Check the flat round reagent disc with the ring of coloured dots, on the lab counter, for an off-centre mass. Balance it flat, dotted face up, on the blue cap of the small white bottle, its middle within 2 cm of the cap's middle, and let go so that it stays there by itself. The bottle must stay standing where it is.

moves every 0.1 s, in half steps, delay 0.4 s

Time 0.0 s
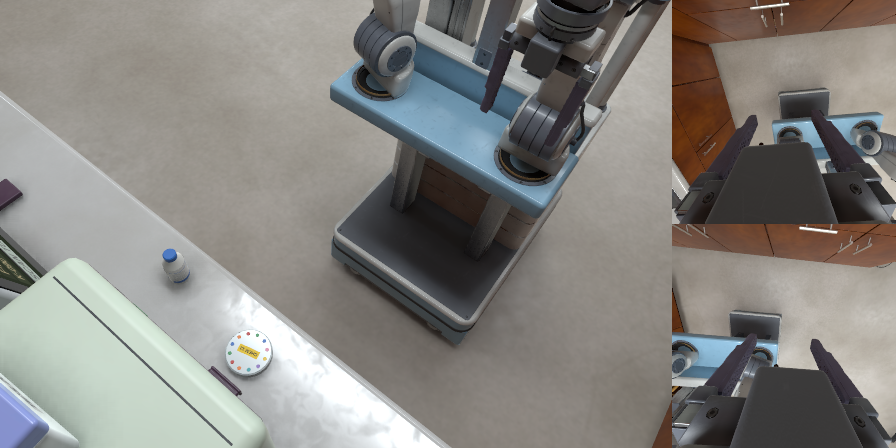C557 R469618440500600500422500562080e522592473 L559618364500600500422500562080e597592415

hold
L487506494499500502500
L470518483495502504500
L445532471492504509500
L423546457488506511500
L407554449486506515500
L395560445483506515500
L392562442482506517500
L392564442481506519500
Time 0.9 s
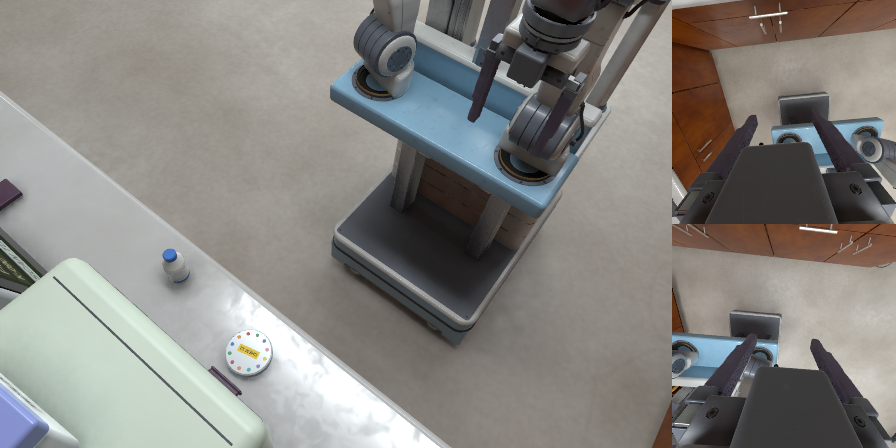C557 R469618440500600500422500562080e522592473 L555621362498600498422500563080e597592414

L393566441481506519500
L393566441484506518500
L393568441484508518500
L394570439482508517500
L396570440481508519500
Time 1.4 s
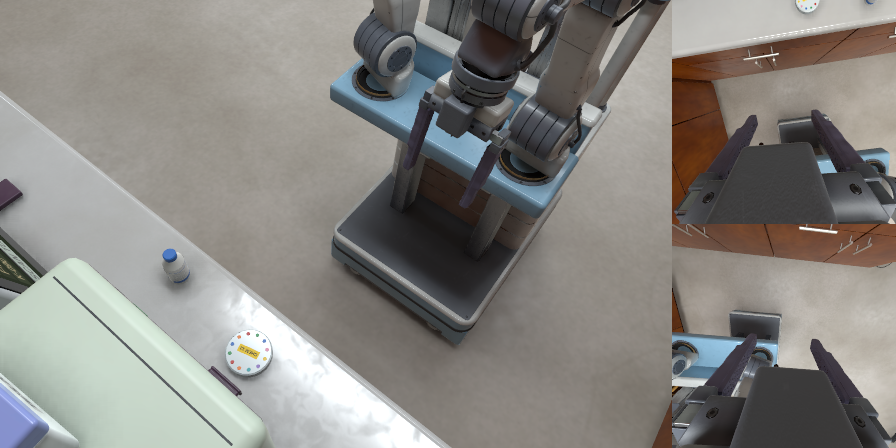C557 R469618440500600500422500562080e522592473 L532634350486598486425499567080e591593409

L396570440481506519500
L399572439481506519500
L399574439482506517500
L400576441482508517500
L403578440482508517500
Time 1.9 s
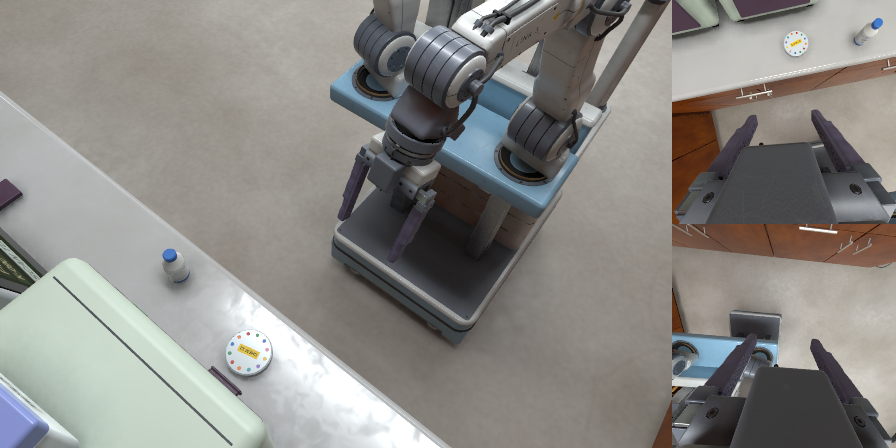C557 R469618440500600500422500562080e522592473 L510649337474593475429499570080e583595403

L408580440481506519500
L410584440482506517500
L420582446486504515500
L433576452
L450562463
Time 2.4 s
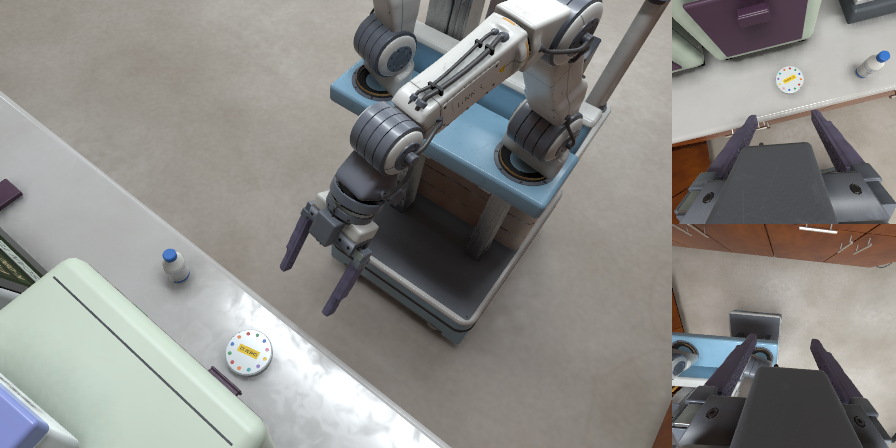C557 R469618440500600500422500562080e522592473 L489664325462586466433499574080e571601394

L465548473
L480530483
hold
L498506496
hold
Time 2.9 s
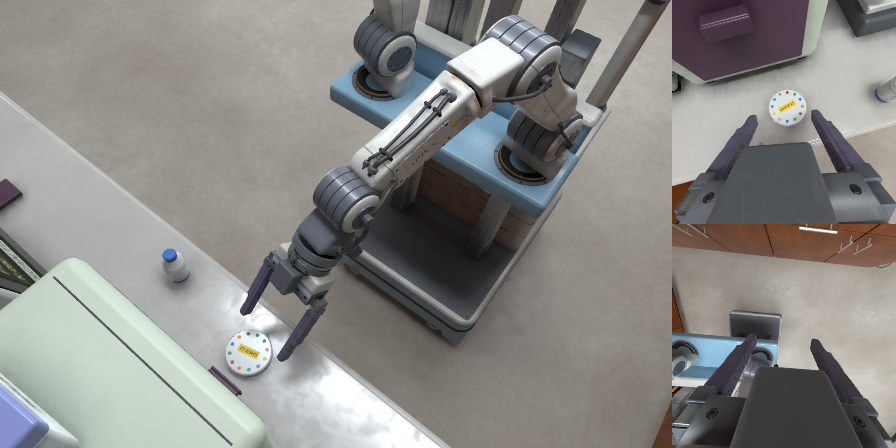C557 R469618440500600500422500562080e522592473 L475680315455580461434500575080e560610386

hold
L494502501
L489506502
L486514500
L486520496
L487524491
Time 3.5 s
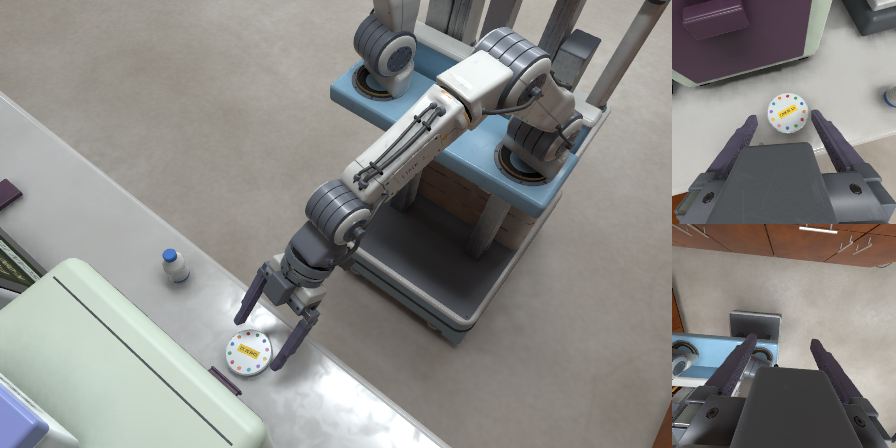C557 R469618440500600500422500562080e522592473 L473683314454580460434500575080e557613384

L486524489
L488522490
L489518491
L494512494
hold
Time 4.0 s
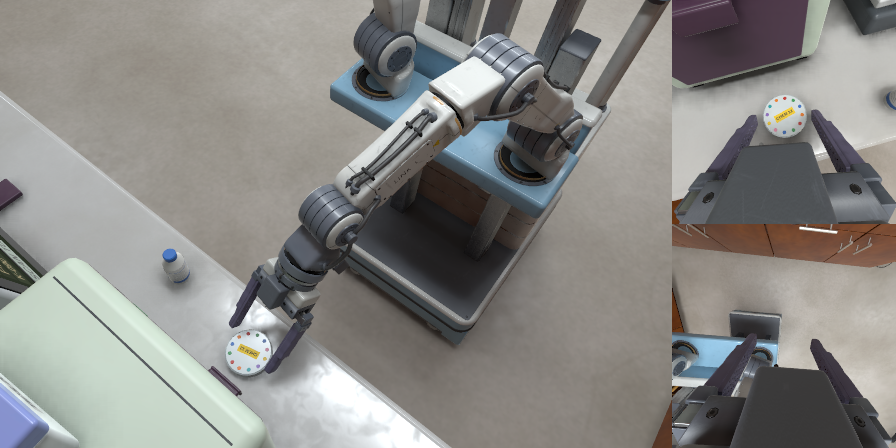C557 R469618440500600500422500562080e522592473 L471686313455580460434500575080e555616382

L498502499
L498498499500500500488
hold
L500500500
hold
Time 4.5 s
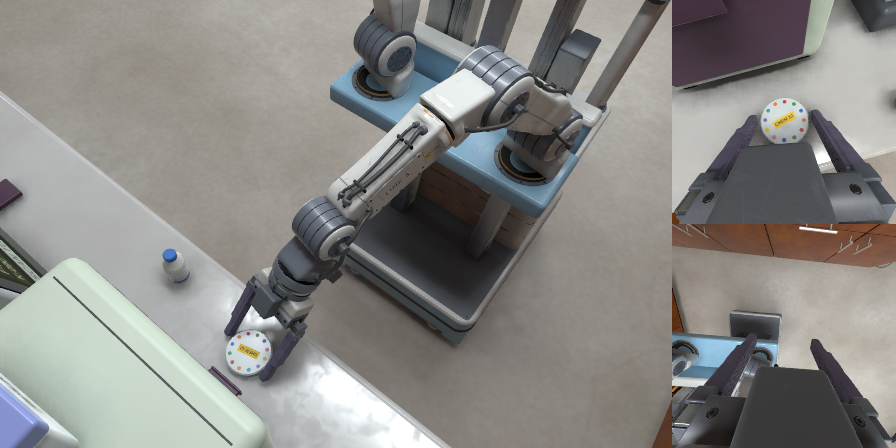C557 R469618440500600500422500562080e522592473 L469689312455580461434500575080e553618381

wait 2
L506486509500502500500
L510470518500506500500
L508448531500508500500
L499436542500510500500
L479428555500512500500
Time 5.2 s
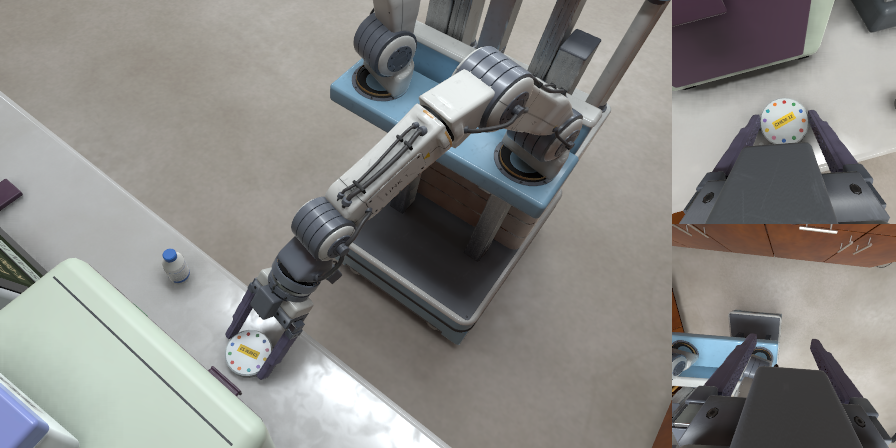C557 R469618440500600500422500562080e522592473 L468689311455580460434500575071e553619381

L459424567500514500500
L437430571500516500500
L425438573500516500500
L414452571500516500500
L408462569500516500500
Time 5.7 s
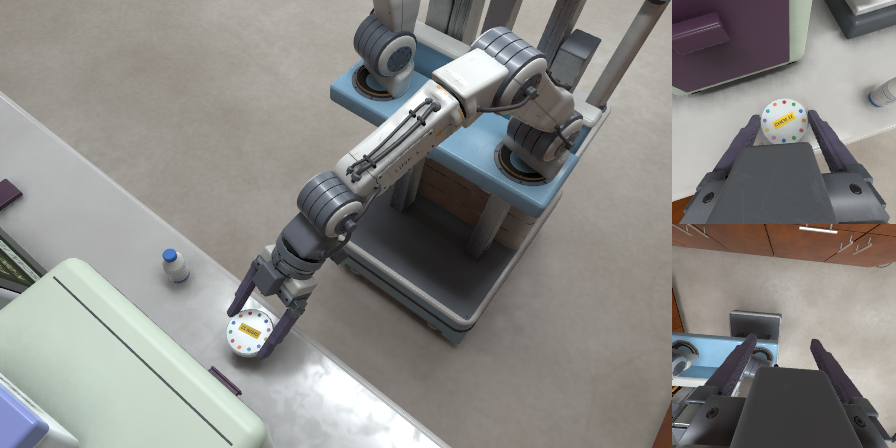C557 R469618440500600500422500562080e522592473 L469680318452580463439500579071e556613385

L406472568500514500500
L408484565500514500500
L419498555500510500500
L435508546500508500500
L452514533
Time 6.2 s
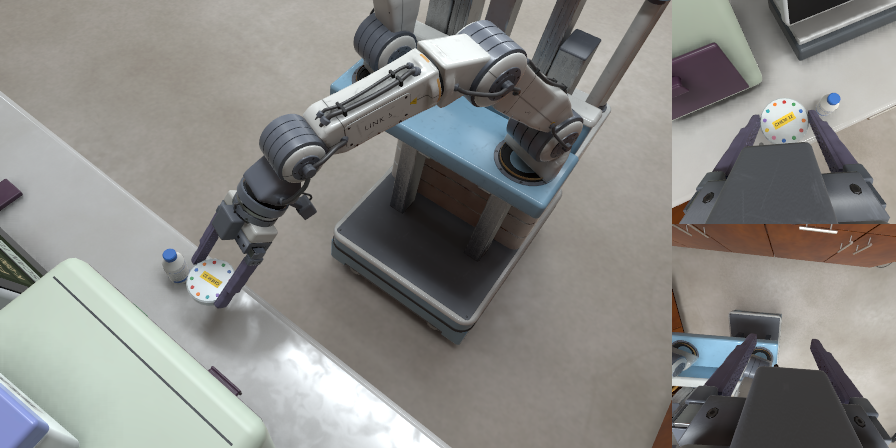C557 R469618440500600500422500562080e522592473 L454667333449580468448500585071e550616389

L469514523
L484512511
hold
L498502503
hold
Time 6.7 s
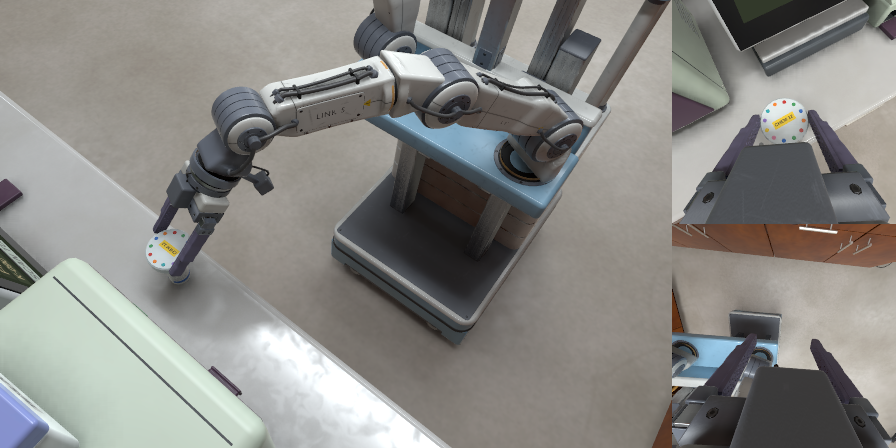C557 R469618440500600500422500562080e522592473 L438667344447580472454500589071e538628391

hold
hold
L501506498
L504512498
L504514498
L503512499
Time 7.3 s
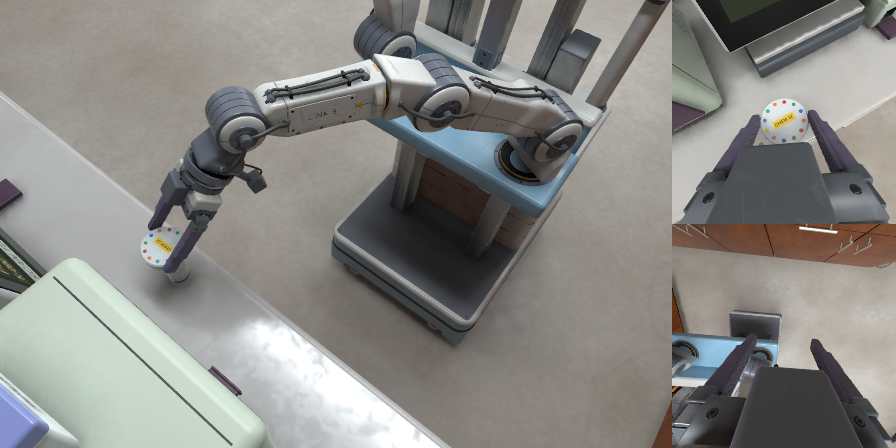C557 R469618440500600500422500562080e522592473 L436668345447580472454500589071e536630391

L500508500
L500504500500500500509
hold
hold
hold
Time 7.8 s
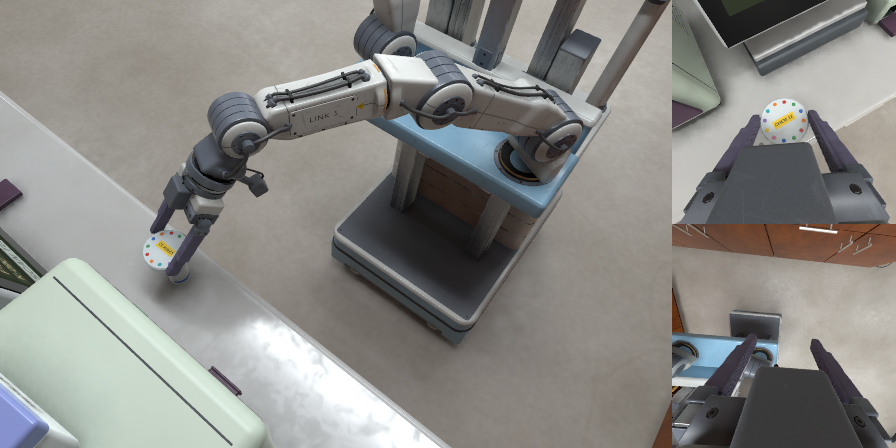C557 R469618440500600500422500562080e522592473 L436670345447580472454500589071e537629391

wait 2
L507490504
L516478508
L526460515
L537446519
L548430526
L555418529
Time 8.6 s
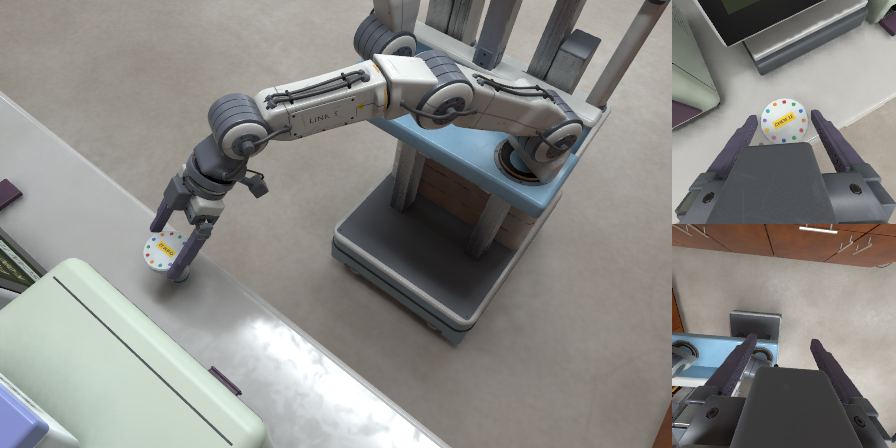C557 R469618440500600500422500562080e522592473 L436671345447580472454500589080e537629391

L557416530
L555420529
L547432523
L536446518
L524466511
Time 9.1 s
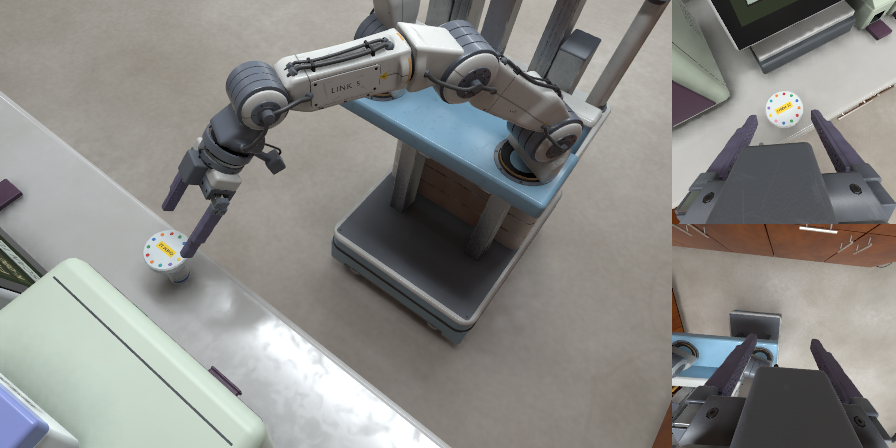C557 R469618440500600500422500562080e522592473 L444659349446580472454500589080e545618395

hold
hold
hold
hold
hold
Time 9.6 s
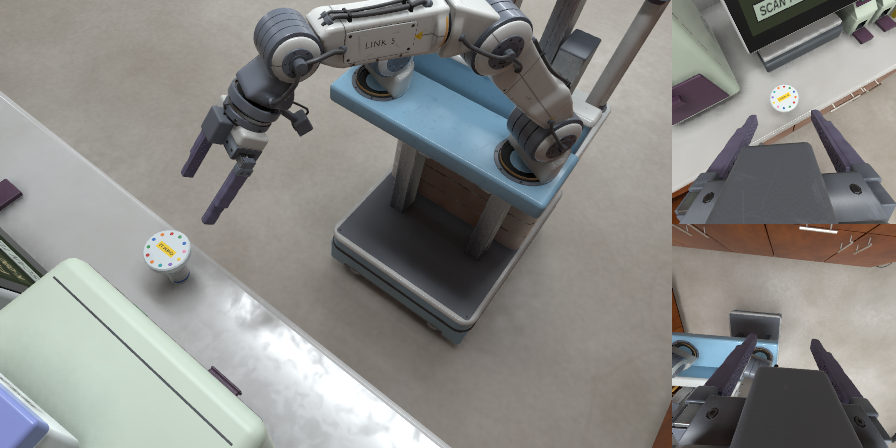C557 R469618440500600500422500562080e522592473 L453646354447580472454500589080e553609399

hold
hold
hold
hold
hold
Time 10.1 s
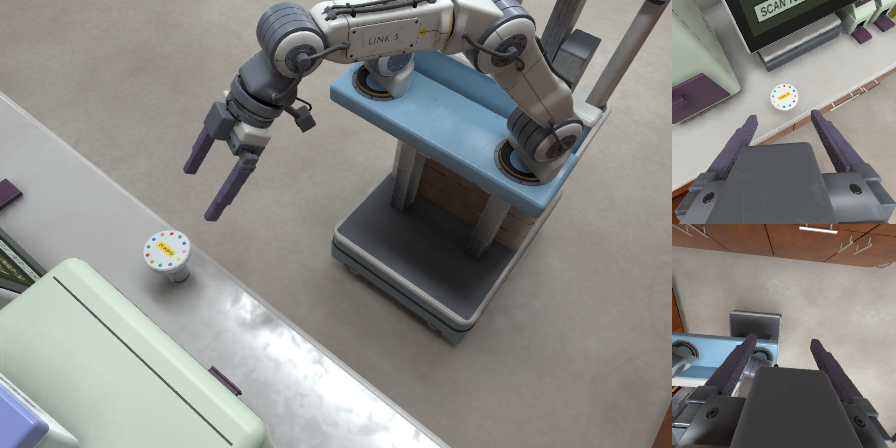C557 R469618440500600500422500562080e522592473 L454645354447580472454500589080e554609399

hold
hold
hold
hold
hold
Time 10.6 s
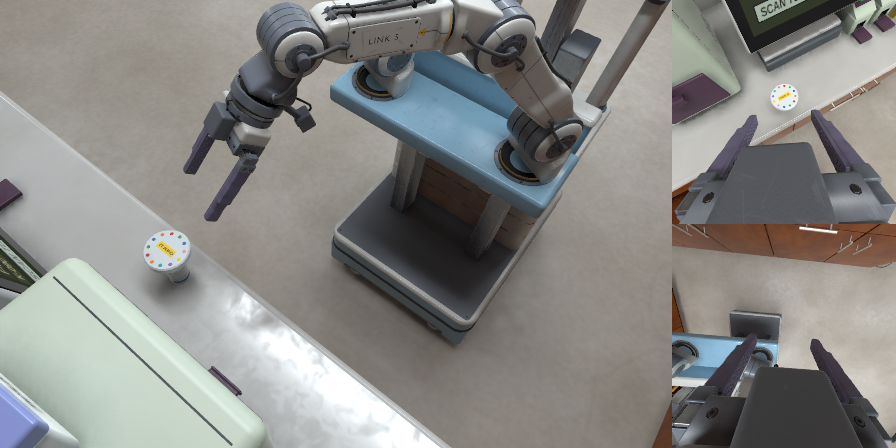C557 R469618440500600500422500562080e522592473 L454645354447580472454500589080e554609399

done
